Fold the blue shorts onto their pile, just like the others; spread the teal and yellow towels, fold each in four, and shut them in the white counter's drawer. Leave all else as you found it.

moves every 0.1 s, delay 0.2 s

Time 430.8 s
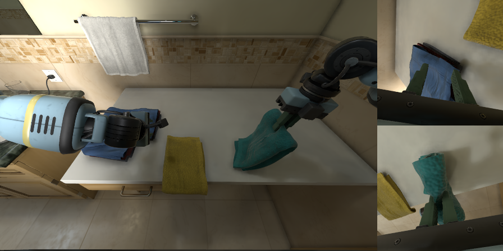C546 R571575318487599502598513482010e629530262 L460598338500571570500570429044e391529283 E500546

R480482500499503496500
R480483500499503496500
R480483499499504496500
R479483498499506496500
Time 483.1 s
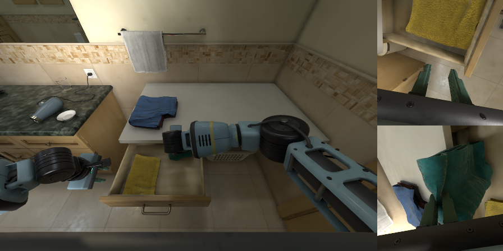C546 R487627353500572570500570428010e559565299 L413630303500596528501528404033e357564237 E500546

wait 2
R500500496499500500500
R501500490498500500500
R501500484498500500500
R501501480497500500500
R500503479496500500500
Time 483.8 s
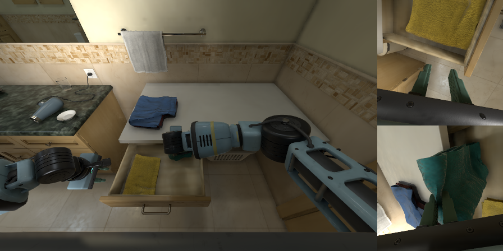C546 R487627349500573568500568427010e560565299 L413630303500596528501528404033e357564237 E500546

R500504479495500500500 L499500500
R500506479495500500500
R500507479495500500500e500501500
R500509479495500500500
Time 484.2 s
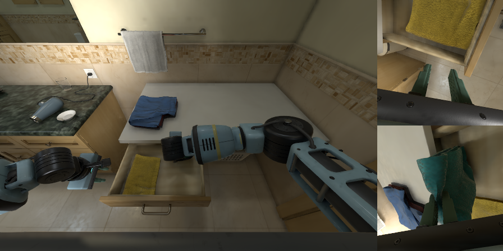C546 R487629340500578563500563422010e562566299 L413630303500596528501528404033e357564237 E500546

R500509480495500500500
R501510480495500500500
R501511481495500500500
R500512482494500500500
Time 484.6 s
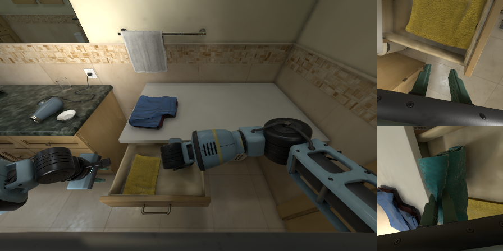C546 R487633330499582557500557418010e562568299 L413630302500596528501528404033e357564237 E500546

R500512482494500500500
R500511485495500500500
R500508490497500499500
R500504495
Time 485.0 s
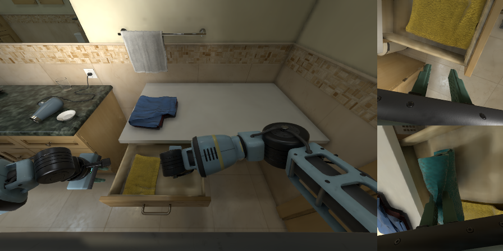C546 R487638323499586551500551414010e562571298 L413630303500596528501528404033e357564237 E500546

R500501498499500500500
hold
hold
hold
